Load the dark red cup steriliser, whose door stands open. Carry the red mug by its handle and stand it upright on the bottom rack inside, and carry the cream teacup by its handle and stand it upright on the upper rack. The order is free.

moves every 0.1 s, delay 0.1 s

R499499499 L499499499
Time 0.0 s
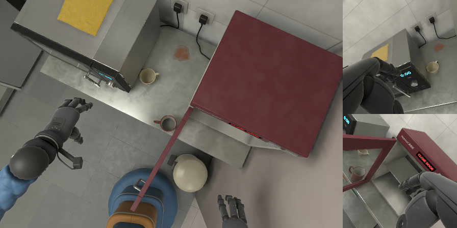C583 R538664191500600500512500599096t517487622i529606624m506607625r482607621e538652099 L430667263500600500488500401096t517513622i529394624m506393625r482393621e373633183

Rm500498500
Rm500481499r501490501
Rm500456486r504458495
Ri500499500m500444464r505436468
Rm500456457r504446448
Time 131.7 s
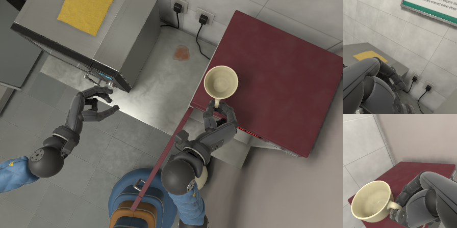C583 R530639273501557582600500499000t520537624i524548618m506546616r487538559e518671183 L456650278576555533540500408023t521480624i526431625m506449619r487463559e360626203

R500499499
hold
hold
R500498498
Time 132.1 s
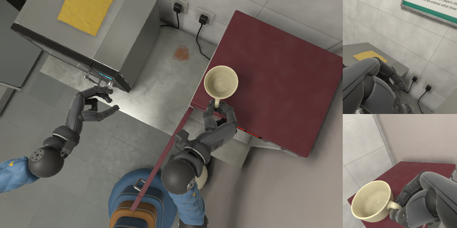C583 R530639273501558582600500499000t520537624i524548618m506546616r487538559e518671183 L456650278576555533540500408023t521480624i526431625m506449619r487463559e360626203

R499498495
R498500490500499500500
R497502481500497500500
R495504471501496500500
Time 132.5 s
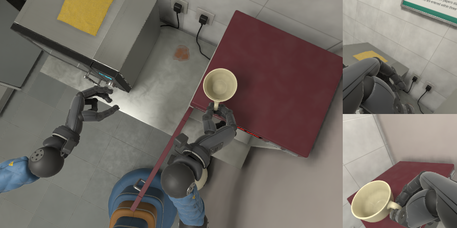C583 R529640269499558582600500501000t520537624i524548618m506546616r487538559e518674182 L456650278576555533540500408023t521480624i526431625m506449619r487463559e360626203

R495507463501495500500e509523485
R495511458500495500500e511525481
R497516457499494499500
R500521458499493499500
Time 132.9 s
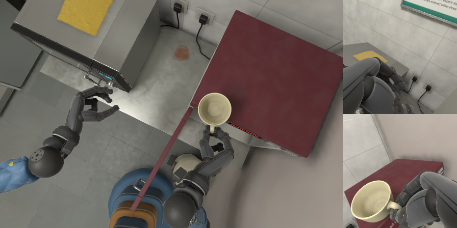C583 R528644254494557582600500508000t520537624i524548618m506546616r487538559e521682176 L456650278576555533540500408023t521480624i526431625m506449619r487463559e360626203

R505527462499494500500
R511533469498495500500
R515537477498495500500e515528460
R518539483499497500500e514525458
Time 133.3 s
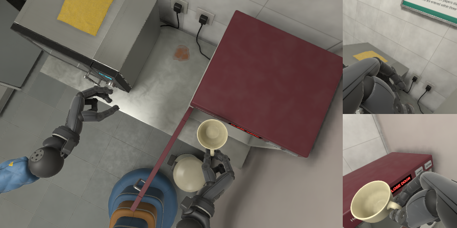C583 R531658239487559580599499517000t520537624i524548618m506546616r487538559e526696162 L456650278576555533540500408023t521480624i526431625m506449619r487463559e360626203

R519540486499499500500e510522459
R518541488498501500500e506519461
R516540490499504499500e501515464
R515540492499507500500e496513469
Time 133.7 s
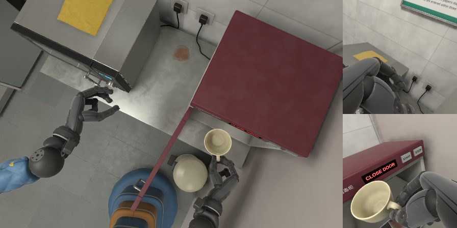C583 R540679234487561578599499516000t520537624i524548618m506546616r487538559e531708139 L456650278576555533540500408023t521480624i526431625m506449619r487463559e360626203

R515539499499509500500e494509478
R517535508500509500500e494505490
R519528517500507500500
R520519526500505500500
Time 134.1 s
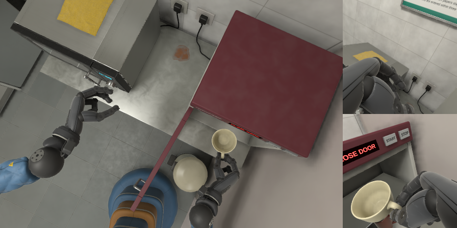C583 R549695237497562578600500504000t520537624i524548618m506546616r487538559e529710133 L456650278576555533540500408023t521480624i526431625m506449619r487463559e360626203

R519511532
R518505533
R517502533500501500500e506486528
R517500533
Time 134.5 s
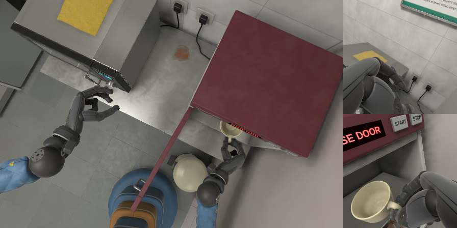C583 R557700252499562578600500502000t520537624i524548618m506546616r487538559e530706144 L456650278576555533540500408023t521480624i526431625m506449619r487463559e360626203

R516501532
R515501531
R513502527
R510502522
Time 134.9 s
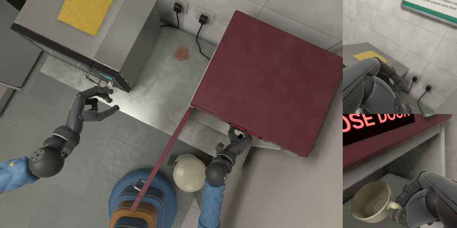C583 R564702266499562578600500501000t520537624i524548618m506546616r487538559e531699155 L456650278576555533540500408023t521480624i526431625m506449619r487463559e360626203

R507501515
R504499509
R502498504
hold
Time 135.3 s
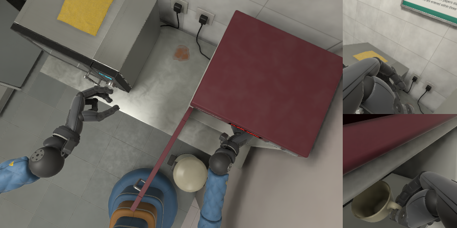C583 R566703272499562578600500502000t520537624i524548618m506546616r487538559e531696159 L456650278576555533540500408023t521480624i526431625m506449619r487463559e360626203

hold
R499498498
hold
R499500497500500501500
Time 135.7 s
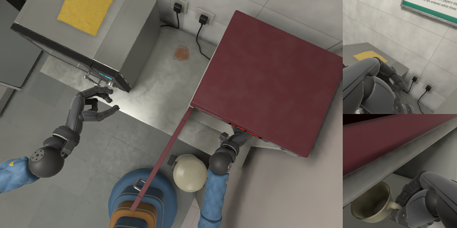C583 R566703272499562578600500502000t520537624i524548618m506546616r487538559e531696159 L456650278576555533540500408023t521480624i526431625m506449619r487463559e360626203

R499502494500500505500
R499507492499500509500
R500512491498500512500e504500498
R500515492497500510500
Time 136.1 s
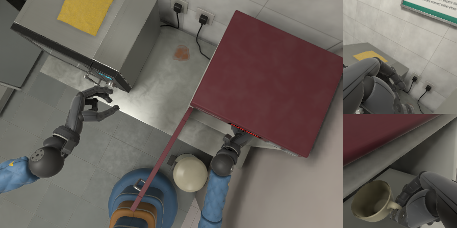C583 R566707269491563577599513501000t520537624i524548618m506546616r487538559e532697157 L456650278576555533540500408023t521480624i526431625m506449619r487463559e360626203

R501515495498500506500
R500512498500500504500
R500507499t501500500i499495497m500496495
R500502499500500500500t501500500m500495494
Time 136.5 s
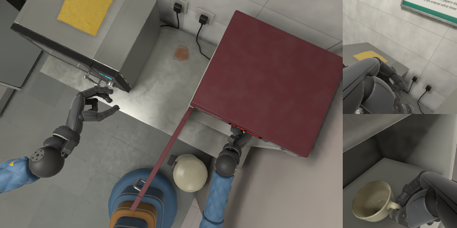C583 R566713268487564576598519501000t520538624i524548618m506546616r487538559e532698157 L456650278576555533540500408023t521480624i526431625m506449619r487463559e360626203

Rm500495493
R499499498t500502500i500493497m500496495
Ri499491496m500498498
Ri499490495m500502504
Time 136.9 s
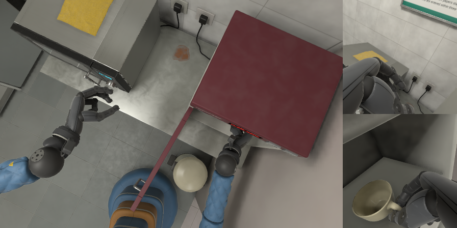C583 R566714268487564576598519501000t520533625i523545617m506540608r487538559e532698156 L456650278576555533540500408023t521480624i526431625m506449619r487463559e360626203

Ri499489494m500504506
Ri499488492m500507507
Rt501492499i501511506m500511509
Rt501488499i501514506m500514509
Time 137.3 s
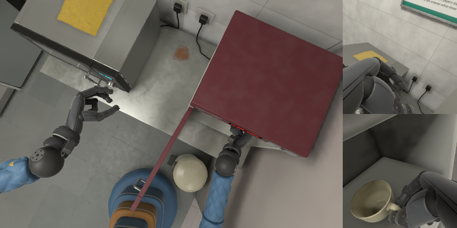C583 R566714268487564576598519501000t520532625i523545618m506542612r487538559e532698156 L456650278576555533540500408023t521480624i526431625m506449619r487463559e360626203

Ri501516507m500514509
Rt500493499i501514504
Ri501513502m500498499
Ri501509500m500490494
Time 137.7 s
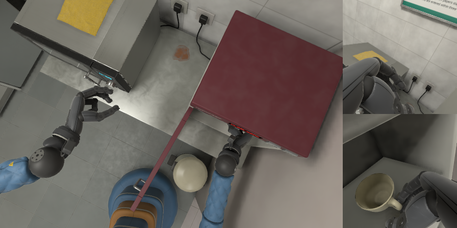C583 R566714268487564576598519501021t521521624i525564625m506554620r487538559e532698156 L456650278576555533540500408023t521480624i526431625m506449619r487463559e360626203

Ri501508499m500490494
Ri501506499
Ri500502500
Ri500499500
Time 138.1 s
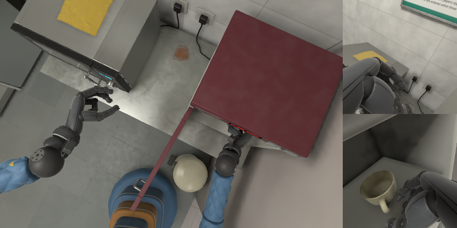C583 R566714268487564576598519501021t521521624i526572624m506545614r487538559e532698156 L456650278576555533540500408023t521480624i526431625m506449619r487463559e360626203

Ri500497501
hold
hold
hold
R499496494
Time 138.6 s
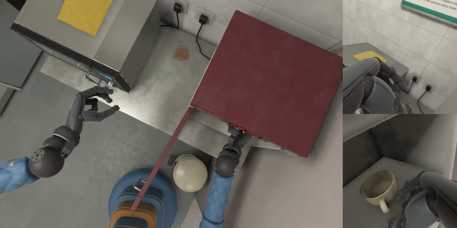C583 R566714268487564576598519501019t521521624i526569625m506545614r487538559e532698156 L456650278576555533540500408023t521480624i526431625m506449619r487463559e360626203

R497494489
R496493483
R494493477
R493493474
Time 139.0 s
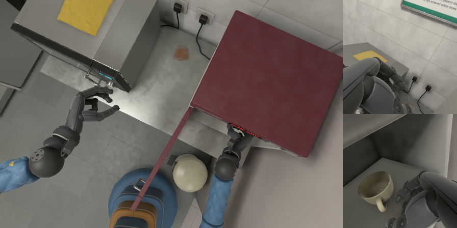C583 R565712263487564576598519501019t521521624i526569625m506545614r487538559e532702151 L456650278576555533540500408023t521480624i526431625m506449619r487463559e360626203

R491494474
R489495472e501510479
R488496469
R487495467
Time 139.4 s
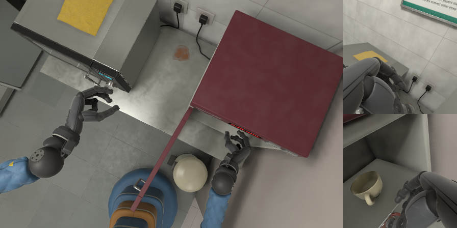C583 R561710250487564576598519501019t521521624i526569625m506545614r487538559e532707141 L456650278576555533540500408023t521480624i526431625m506449619r487463559e360626203

R486496467
R487497472
R490498479
R495498489
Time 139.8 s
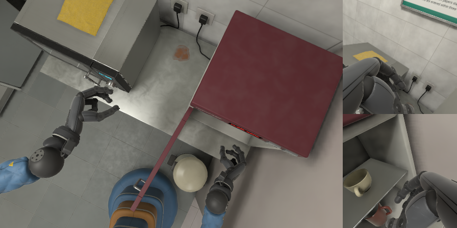C583 R556709237487564576598519501019t521521624i526569625m506545614r487538559e529711131 L456650278576555533540500408023t521480624i526431625m506449619r487463559e360626203

R498499496
hold
hold
hold
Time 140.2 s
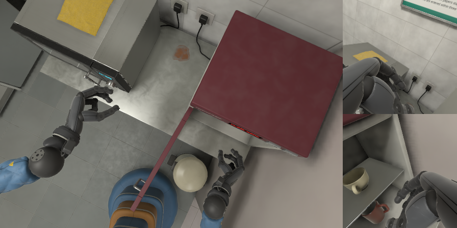C583 R555709236487564576598519501019t521521624i526569625m506545614r487538559e529711130 L456650278576555533540500408023t521480624i526431625m506449619r487463559e360626203

hold
R499498500
hold
hold
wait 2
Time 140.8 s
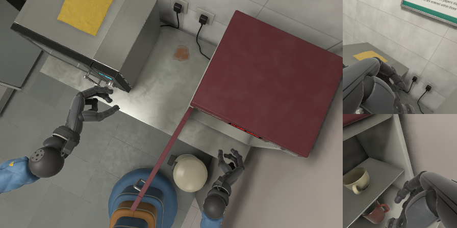C583 R555709236487564576598519501019t521521624i526569625m506545614r487538559e529711130 L456650278576555533540500408023t521480624i526431625m506449619r487463559e360626203

hold
hold
hold
hold
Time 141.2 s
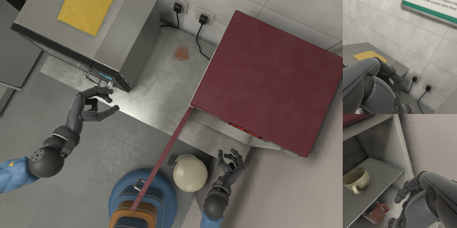C583 R555709236487564576598519501019t521521624i526569625m506545614r487538559e529711130 L456650278576555533540500408023t521480624i526431625m506449619r487463559e360626203

done
